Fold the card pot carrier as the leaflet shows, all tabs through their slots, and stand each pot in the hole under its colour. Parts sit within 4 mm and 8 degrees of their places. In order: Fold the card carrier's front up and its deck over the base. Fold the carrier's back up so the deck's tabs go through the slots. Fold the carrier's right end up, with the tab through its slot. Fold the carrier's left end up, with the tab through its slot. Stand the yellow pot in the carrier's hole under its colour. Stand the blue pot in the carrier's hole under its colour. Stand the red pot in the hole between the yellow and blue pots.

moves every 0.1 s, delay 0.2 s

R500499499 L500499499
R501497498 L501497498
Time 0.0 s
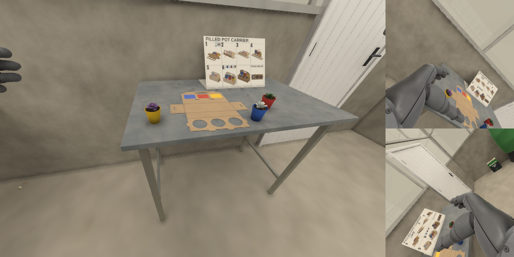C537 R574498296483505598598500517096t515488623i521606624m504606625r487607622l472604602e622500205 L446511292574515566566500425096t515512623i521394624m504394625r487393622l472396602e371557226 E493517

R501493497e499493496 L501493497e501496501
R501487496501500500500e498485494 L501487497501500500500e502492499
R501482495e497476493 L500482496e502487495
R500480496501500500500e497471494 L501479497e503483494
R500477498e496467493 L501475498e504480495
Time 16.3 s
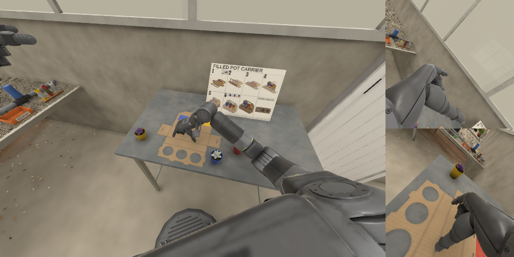C549 R493637352500600500404500527072t515488623i515605624m506543574r490540566l479539559e577613305 L420518326559514579580500440072t515512623i515395624m506456574r490460566l479461559e375574242 E481549

hold
L503501496500503504500t500495501i500510501
L505503492500507509500t500489501i500515501
L506506487500510513500t500488501i500515496
L507507485500511515500t500489499i500506498
L508507485500512515500t500491496i500504495
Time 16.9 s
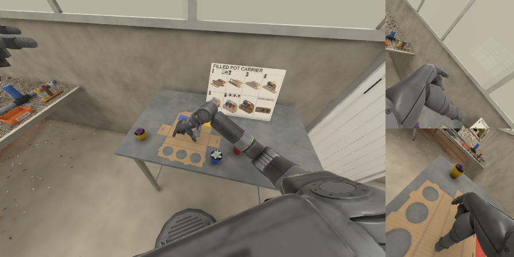C549 R493637352500600500404500527072t515488623i515605624m506543574r490540566l479539559e577613304 L421520324563519576576506435057t515504624i515408625m506456574r490460566l479461559e373574237 E481549

L508507486499512516500t500495496
L508507486499512516500t500496498i500502500
L509507486500512516500t500493502i500507501m500500498r500500498l500500499
L509507486500512516500t500500498i500500499m500501500r499500500l500500501
L510508486500512516500t498501497m500500501r500500501l500500501
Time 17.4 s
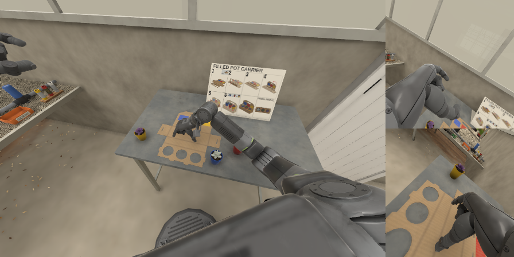C549 R493637352500600500404500527072t515488623i515605624m506543574r490540566l479539559e577613305 L425525316569539561556525421042t515492621i515415621m506456574r490460566l479461559e371572227 E481549

L511510487500512516500r500500501
L512513489500512516500t500501498
L513517491501513516500
L515522493502513515500
L519530497503512515500
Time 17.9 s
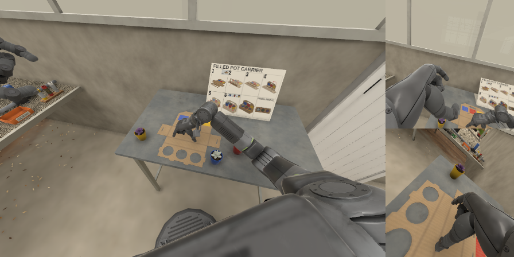C549 R493637352500600500404500527072t515488623i515605624m506543574r490540566l479539559e577613305 L429531309567556548532536413042t514492618i515415619m506456574r490460566l479461560e370571224 E481549

L522538500505511514500
L523545505506510512500
L524548510506509510500
L524549512506508508500
L524549512507507507500
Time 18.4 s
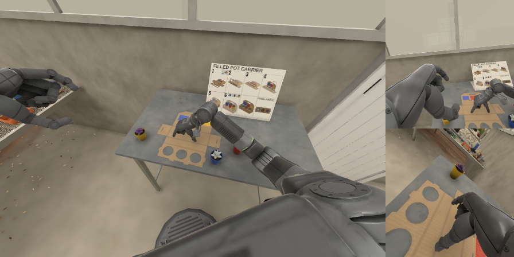C549 R493637352500600500404500527072t515488623i515605624m506543574r490540566l479539559e577613305 L439551309559570539500548412042t515492618i515414619m506456574r490460566l479461560e373582222 E481549

L524549512507507507500
L523549512507507508500
L523549512507507508500
L523549512507507508500e519529501
L523549512507507508500
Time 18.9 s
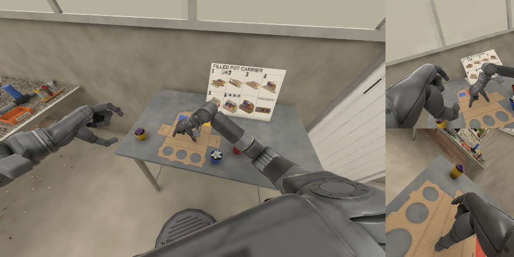C549 R493637352500600500404500527072t515488623i515605624m506543574r490540566l479539559e577613305 L451578315555573540482557420042t515492618i515414619m506456574r490460566l479461560e381598222 E481549

L523549512507507507500
L523549512507507507500
L523549512506507508500
L522549511506507508500
L522548511507507508500
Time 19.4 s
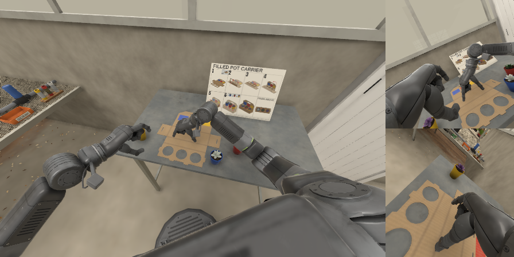C549 R493637352500600500404500527072t515488623i515605624m506543574r490540566l479539559e577613305 L462601321551575542465563430042t515492618i515414619m506456574r490460566l479461560e389607223 E481549

L520544511507507507500
L518538510506506506500
L512528507504504504500
L508517503502503503500
L504508501
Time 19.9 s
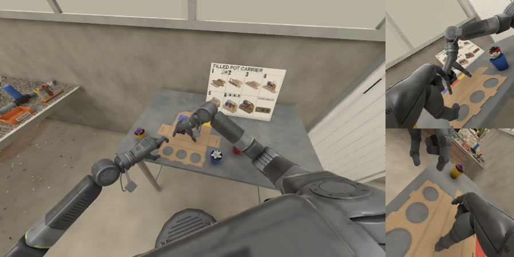C549 R493637352500600500404500527072t515488623i515605624m506543574r490540566l479539559e577613304 L474627328546576545448565444042t515492618i515414619m506456574r490460566l479461560e395612230 E481549

hold
hold
L500499499
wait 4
L500498499
hold
hold
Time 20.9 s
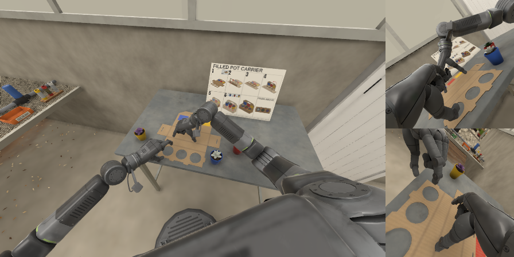C549 R493637352500600500404500527072t515488623i515605624m506543574r490540566l479539559e577613305 L475631328546577545446564446042t515492618i515414619m506456574r490460566l479461560e395612231 E481549

hold
Rl501497499
hold
Rl501497500
Rl501498501
Rl501498502
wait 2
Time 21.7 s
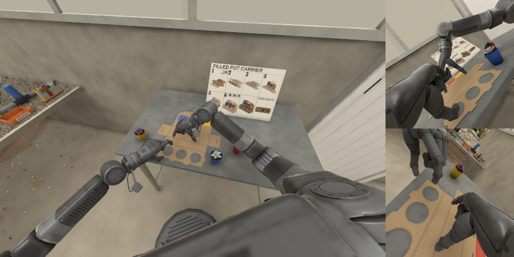C549 R493637352500600500404500527072t515488623i515605624m506543574r490540566l480535560e577613305 L475631328546577545446564446042t515492618i515414619m506456574r490460566l479461560e395612231 E481549

Rl501500500
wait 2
R500506500 L500499500
R499513500 L500498500
R499517499
R500515500
R500512500
R500509500
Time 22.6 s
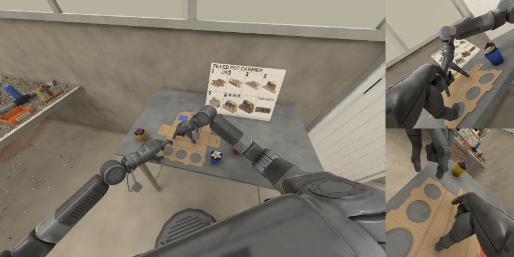C549 R493643352500600500404500527072t515488623i515605624m506543574r490540566l481534561e576614303 L475630328546577545446564446042t515492618i515414619m506456574r490460566l479461560e395612231 E481549

R500507499
R500505499 L500499499501499500500
R500503498500498500500 L501499497501498500500
R500502495500496500500 L503499493500496500500
R499502492500493500500 L506499488500493500500
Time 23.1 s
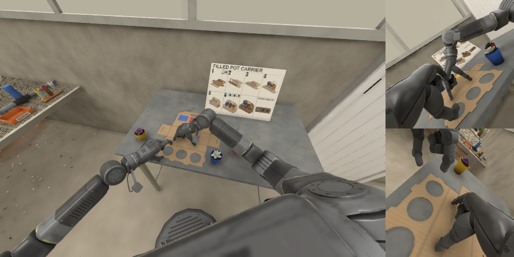C549 R493647352500600500404500527072t515487623i515605624m506543574r490540566l481534561e576615302 L475630328545576546447565445042t515492618i515414619m506456574r490460566l479461560e395613230 E481549

R499502489500490500500 L509500484500491500500
R499502487500488500500t502502501 L510500481500488500500
R498502486500487500500t503502501 L510499481500487500500
R498502487500487500500t503503501i501498501 L510499482500487500500
R499502488499488500500 L509499485500488501500
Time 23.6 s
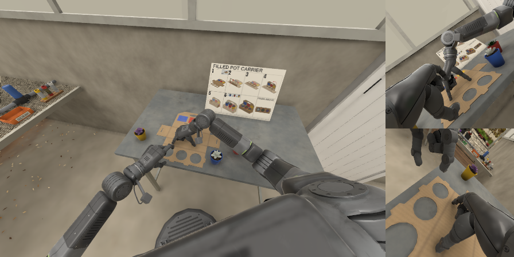C549 R492647348500600501401500512073t513486622i514606623m506543574r490540566l481534561e577615302 L478630321538576552456565438042t515492618i515414619m506456574r490460566l479461560e407623218 E481549

R499502491499491500500 L506500490500491501500
R499502495499494500500 L504501494500494500500
R499504498 L501505498
R500506499 L500509500
R500506499500499499500 L500513501
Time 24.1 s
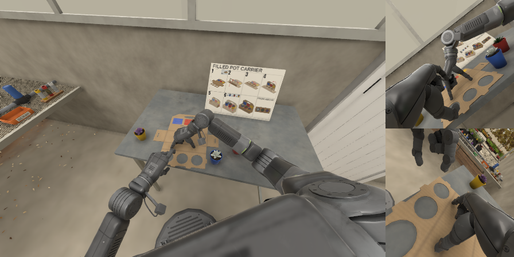C549 R491647344499600500400500496073t516486622i514606624m506543574r490540566l481534561e576614304 L481631316529576558467565431042t515492618i515414619m506456574r490460566l479461560e429631203 E481549

L500515502
L499514502
L499510502
L500506501
L500501501
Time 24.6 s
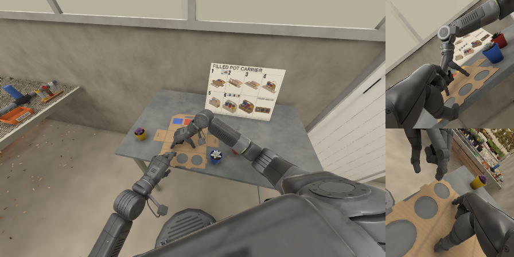C549 R491647344500600501400500496074t516486622i514605624m506543574r490540566l481534561e576614304 L481638316529576558466564431042t515492618i515414619m506456574r490460566l479461560e428630202 E481549

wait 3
L499500501
L499500502
hold
L499500502
hold
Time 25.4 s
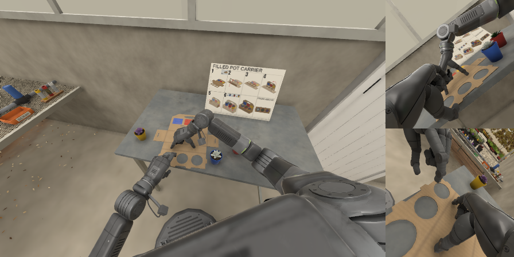C549 R491647344500600501400500496074t516486622i514605624m506543574r490540566l481534561e576614304 L481638317529576558466565431042t515492618i515414619m506456574r490460566l479461560e428630203 E481549

hold
R500499499 L499493500
R500492499 L499487500
R500488499 L500484501
R500486500 L499486501
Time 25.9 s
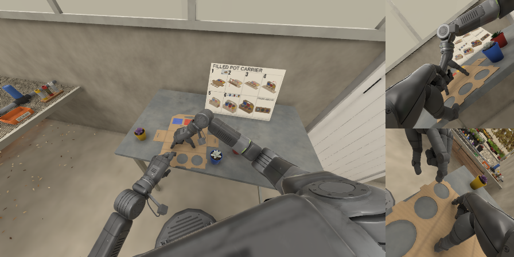C549 R491646343500600500400500495071t516488623i515605624m506543574r490540566l481534561e576613304 L481636316529576558466565431042t515492618i515414619m506456574r490460566l479461560e428630203 E481549

R500488501500503500500 L495489505500504500500
R500489503500506500500 L490493509500507500500
R500490505500509500500 L488495510500509500500
R500489506500510500500 L489496509500508500500
R501490505500509500500 L492497506
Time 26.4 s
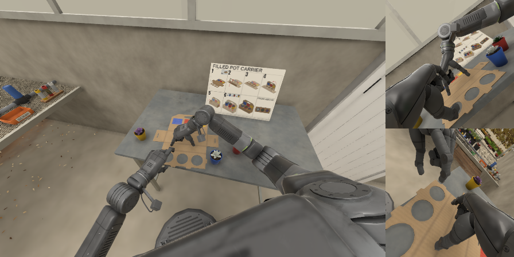C549 R491640344500600500400500503069t516489623i515604624m506543574r490540566l481534561e577612305 L478631319533576555461564434042t515492618i515414619m506456574r490460566l479461560e417628210 E481549

R501492503500506500500
R501495501500503500500
hold
hold
hold
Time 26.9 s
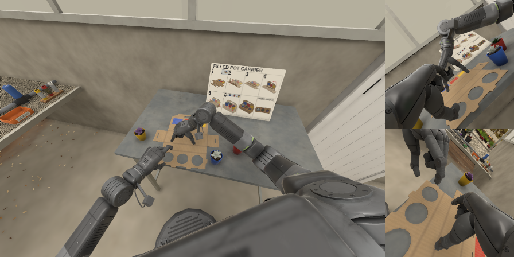C549 R492637346500600500401500512069t516489623i515604624m506543574r490540566l481534561e577612305 L477630321535577554458564436042t515492618i515414619m506456574r490460566l479461560e412625214 E481549

hold
hold
R499500500 L501499499
hold
L500499499
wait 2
R499506499 L501500499
R499513499 L501500498
R500518499
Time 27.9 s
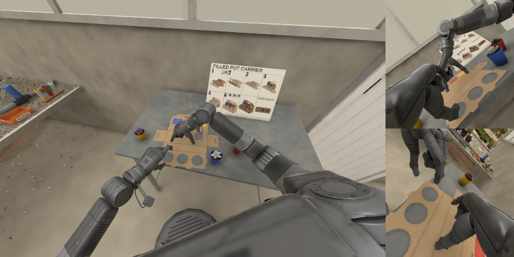C549 R491637346500600500401500512069t516489623i515604624m506543574r490540566l481534561e577612305 L477630321535576554458564436042t515492618i515414619m506456574r490460566l479461560e412625213 E481549

R501517499
R500513499
R500510499
R500508499
R500506499500499500500 L500499499500499500500
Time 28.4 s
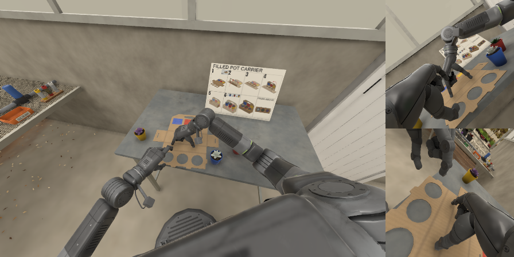C549 R491644346500600500401500512069t516489623i515604624m506543574r490540566l481534561e577614303 L477630320535576554458564436042t515492618i515414619m506456574r490460566l479461560e412626213 E481549

R499503498500497500500 L501499496500497500500
R498503496500495500500 L503499493500495500500
R497502492500493500500 L505500489500493500500
R496502490499491500500t500503501 L505499487500491500500
R496502491499491500500 L504500489500492500500
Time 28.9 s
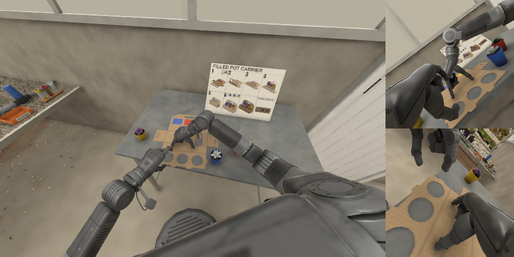C549 R491647345500600501400500508071t516488623i514604624m506543574r490540566l481534561e577614303 L478630318532576556462564434042t515492618i515414619m506456574r490460566l479461560e420628207 E481549

R497503493500493500500i501499501 L503501492500494500500
R498504496 L501504497
R499506498 L500509500
L499514502
L499515502
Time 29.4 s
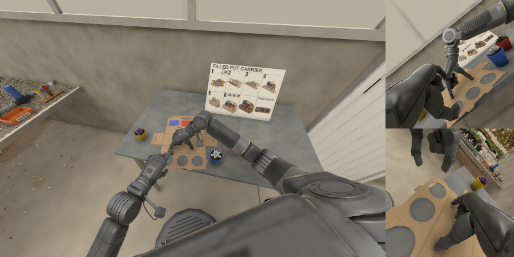C549 R489647342499600501400500497072t516487623i514604624m506543574r490540566l481534561e576614304 L479631314526576559469565430042t515492618i515414619m506456574r490460566l479461560e429630200 E481549

L499513502
L500510502
R500506499499499499500 L500506501
hold
hold
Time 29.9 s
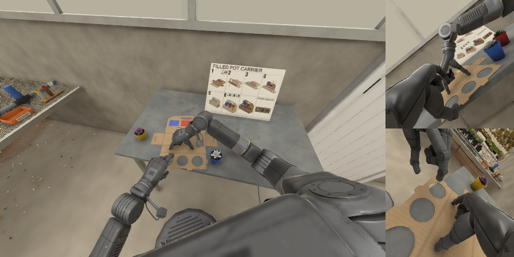C549 R489647342499600501400499497072t516487623i514604624m506543574r490540566l481534561e576614304 L479638315526576559469565430042t515492618i515414619m506456574r490460566l479461560e429630199 E481549

hold
hold
L499499501500499500500
L499500502
L499500502
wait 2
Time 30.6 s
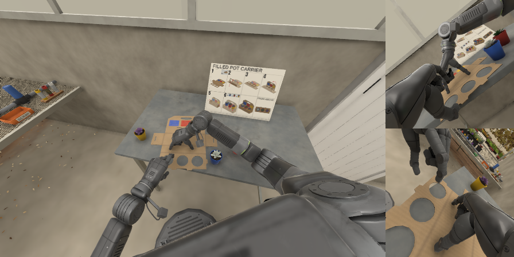C549 R489647342500600501400500497072t516487623i514604624m506543574r490540566l481534561e576614304 L479638315526576559469565430042t515492618i515414619m506456574r490460566l479461560e430630199 E481549

L498503504500502500500
L497506507500504500500
L497507509500504500500
L496507508500504500500
L497505508500503500500
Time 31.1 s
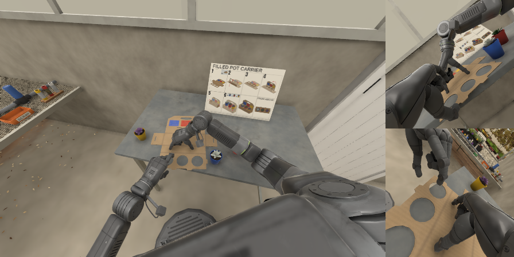C549 R489647342500600501400500497072t516487623i514604624m506543574r490540566l481534561e576614304 L478640317528576558467565431042t515492618i515414619m506456574r490460566l479461560e426630202 E481549

L497503509499502500500
L499501510
L500500510
L500498509
L500496508
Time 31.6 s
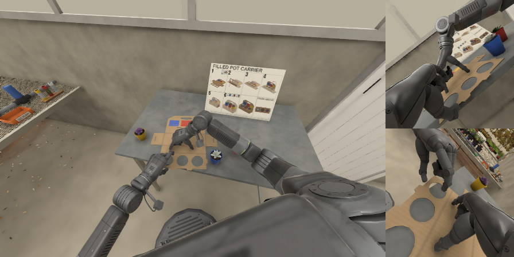C549 R489647342500600501400500497072t516487623i514604624m506543574r490540566l481534561e576614304 L478642321530577557464564432042t515493618i515414619m506456574r490460566l479461560e420629209 E481549

L500493508
L500490507
L500488508t498496500
L500486509t498495499
L501484509t497494499
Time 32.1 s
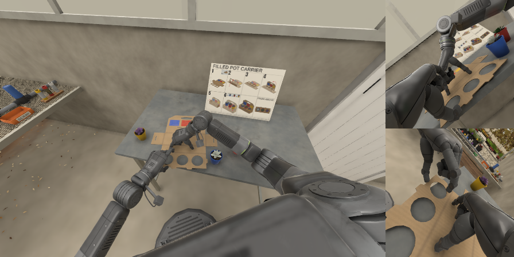C549 R489647342500600501400500497072t515487623i513604624m506543574r490540566l481534561e576614304 L478638324530577556464563432046t516496618i515414619m506456574r490460566l479461560e421629212 E481549

L501482510t497493499
L501480513t498493499
L501479517t498493499e505502518
Re498504496 L502480520e506502522
L502482523t499495499e504500525
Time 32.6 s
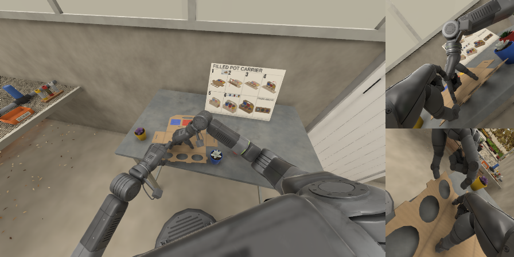C549 R489647342500600501400500497073t514486622i513605624m506543574r490540566l481534561e576614304 L478629328530577556464563432042t515492618i515414619m506456574r490460566l479461560e422630218 E481549

L501488525e503499526
L501492526t500499499e503498524
L501497522e502499520
L500499518t500502500e501499515
L500500510t500502501e501499508
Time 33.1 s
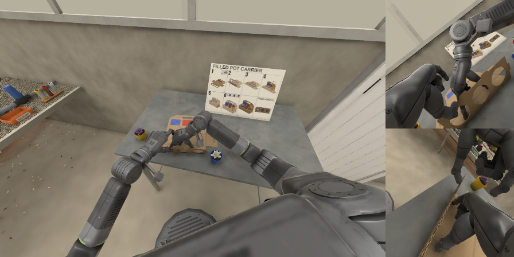C549 R489647342500600501400500497073t514486622i513605623m506543574r490540566l481534561e575615303 L479624339530577556464564432038t514488617i515414619m506456574r490460566l479461560e423629231 E481549

Lt500503501e501499502
Lt499502501
L499500500
hold
L499499499t500503504i500496505
L499499491501501500500t499510507i500492506
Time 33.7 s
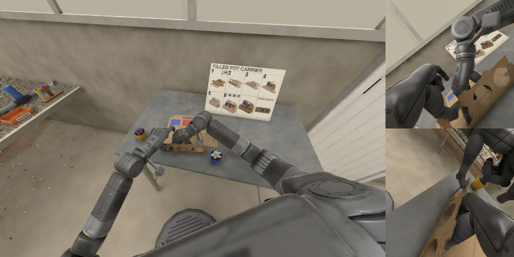C549 R489647342500600501400500497073t514486622i513605623m506543574r490540566l481534561e575615303 L479624342530577557464564432042t515492618i515414619m506456574r490460566l479461560e424629233 E481549

L498498482t499514505i500487504
L497497474500502500500t494514500i500489501
L497496470500503500500t500511498i500492500
L498498468499505503500t500506498i500494499
R500504498499500500500 L500500469498507506500t503502500
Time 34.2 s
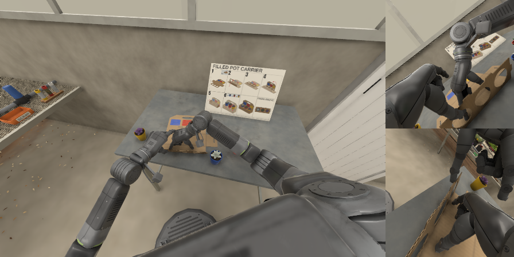C549 R489647342500600501400500497073t514486622i513605624m506543574r490540566l481534561e575615303 L478623335531576557463564433064t513507624i515400625m506456574r490460566l479461560e421629227 E481549

R501498501499503500500 L502503476498510510500
R503490504499506500500 L503506481497513513500
R505484509499511500500t502503501 L504507485497514515500
R508482513498514501500 L505506485497514515500
R512488515497517502500t500501500 L506506485497514514500
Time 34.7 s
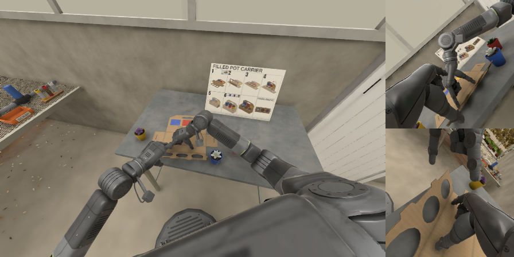C549 R490645343500600500400500501069t516490624i515604624m506543574r490540566l481534561e576614303 L478624321528582550445556438073t515513623i515394624m506456574r490460566l479461560e410624222 E481549

R516495516496518503500 L507505485497514514500e489491518
R517500515496518503500 L507505486497513515500
R517500515496518503500 L508505486497513515500
R518500515496519503500 L508505487497513515500
R519500515496519503500 L509505489498514514500
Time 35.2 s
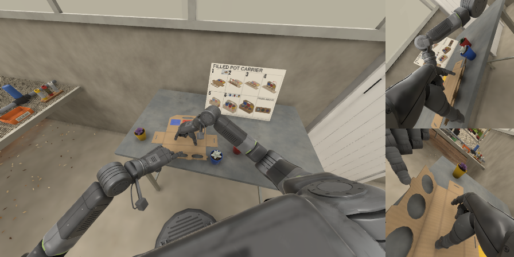C549 R497641351495600494406497533067t516491624i515603624m506543574r490540566l481534561e581614300 L481628312514591540417532454073t515512623i515394624m506456574r490460566l479461560e402617233 E481549

R519501514496519502500 L511506494499514514500
R519501514496518502500 L512508499500513515500
R520502514496518503500 L514509505502513515500
R521501514496519503500 L515510511503514514500
R521502512496519502500 L516511515504514513500
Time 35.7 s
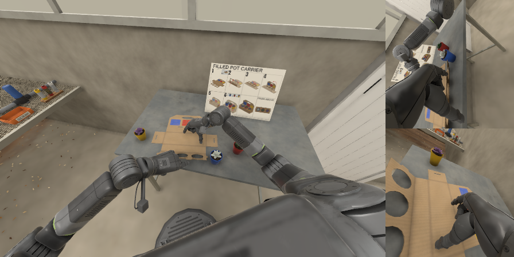C549 R506641357488599490421496561067t516491624i515603624m506543574r490540566l481534561e585615297 L485631308500593536404510474073t515512623i515394624m506456574r490460566l479461560e403615244 E481549

R521501511497519502500 L516511516505513513500
R521502510496518503500 L512509513504510510500
R521502510496517503500 L508505509503507507500
R517504508497514502500 L504502504
R512506505498511501500
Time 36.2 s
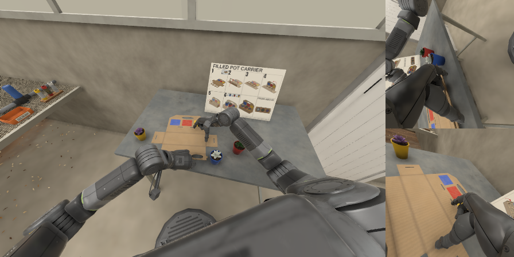C549 R518643364478597488448499586067t516491624i515603624m506543574r490540566l481534561e589617291 L493637316487588545401486498073t515512623i515394624m506456574r490460566l479461560e412612260 E481549

R505507501
R501507500
R499508499
R499507499
hold
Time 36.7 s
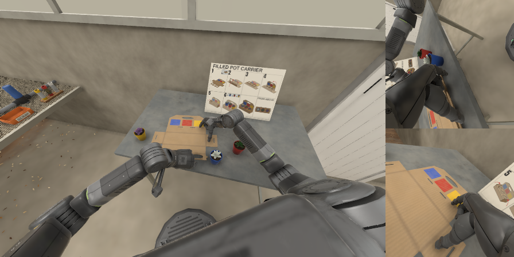C549 R522646367475596489460500592067t516491624i515603624m506543574r490540566l481534561e589618289 L494638317486588546401484499073t515512623i515394624m506456574r490460566l479461560e412612261 E481549

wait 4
L500499499
hold
hold
L499500501
L499498507
L500496514
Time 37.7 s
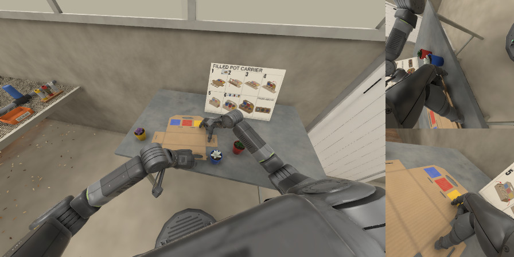C549 R522646367475596489460500591068t517490624i516603624m506543574r490540566l481534561e589618289 L494637317486588546401484499073t515512623i515394624m506456574r490460566l479461560e413612261 E481549

L501494520
L501493523
L501492525
L501493526t498499500
L500493527
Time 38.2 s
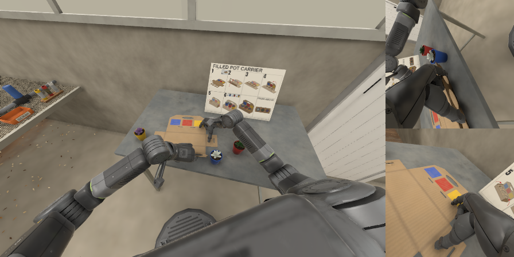C549 R522646367475596489460500592068t517491624i515603624m506543574r490540566l481534561e589618289 L495635326486588546401485499073t517513623i515394624m506456574r490460566l479461560e415609268 E481549

L500494527i498500500
L500495527t495498501i497500500m499501500
L501495528i493501499m499501500
L500496527t496498500
L500496526t499500500i496501500
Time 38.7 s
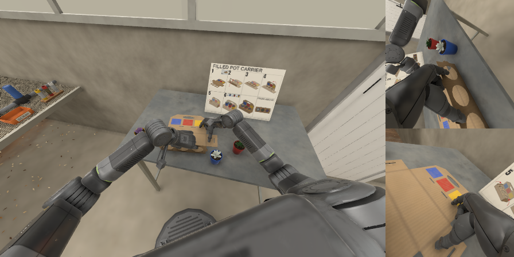C549 R522646367475596489460500592068t517491624i515604624m506543574r490540566l481534561e589618289 L496631338487588546401485500072t515512623i519394624m506456574r490460566l479461560e420604275 E481549

L501498526t502501500i497500500
L501501527
L501505525
L499507524
L499510524i499501500
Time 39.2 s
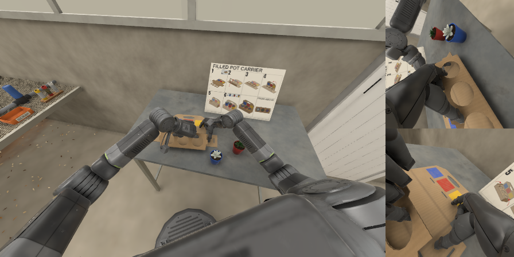C549 R522646367475596489460500592068t518490624i515603624m506543574r490540566l481534561e589618289 L497631352486588546401484500072t515512623i514394623m506457574r490460566l479461560e426599281 E481549

L500512523
L500513522i500501500
L500513521e513492508
L499512518e509489509
L498509513e504488508
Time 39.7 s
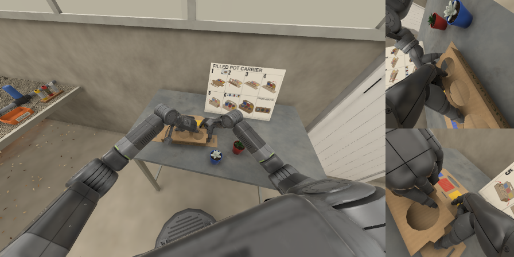C549 R522646367475596489460500592068t518490624i515603624m506543574r490540566l481534561e589618289 L497636364486588546401484500071t514513623i514396624m506457574r490460566l479461560e433596286 E481549

L497500502e494490505
L496492490t502499500i499498499e485495500
L495484479t503499501i500497499
L496478471
L497476466
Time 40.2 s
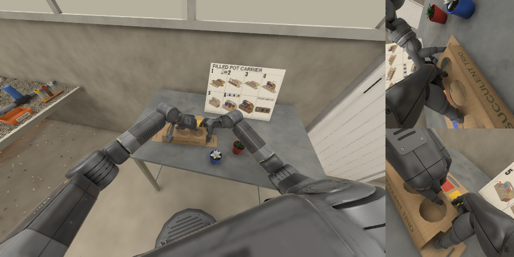C549 R522646367475596489460500592068t518490624i515603624m506543575r490540566l481534561e589618289 L497637366486588546401484500071t514512623i514397624m506457574r490460566l479461560e429592287 E481549

L498477465
L496479466499500499500i500499500
L493482468499499497500
L486490475499499492500t499500500
L479497482498500488500
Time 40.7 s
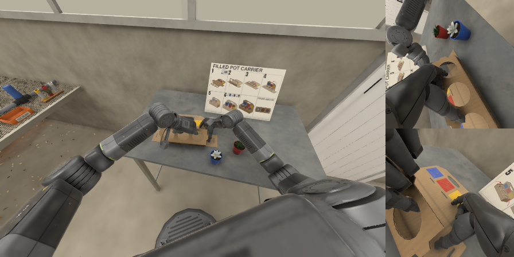C549 R522646367475596489460500592068t517490624i515603624m506543575r490540566l481534561e589618289 L495625349487588546401485499072t517512623i515394624m506457574r490460566l479461560e418593282 E481549

L478501490498500488500
L484501495499499491500t499500500
L492501498499499495500
L497500499500500498500
hold
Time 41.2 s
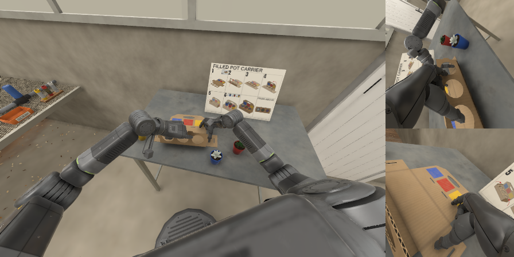C549 R522646367475596489460500592068t517490624i515603624m506543575r490540566l481534561e589618289 L488624342501590544400502498072t516513623i515394623m506457574r490460566l479461560e408597272 E481549

hold
hold
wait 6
L498502504500503496500t500496501i500504501
L497506509500506492500
L496511514500508489500i500503501
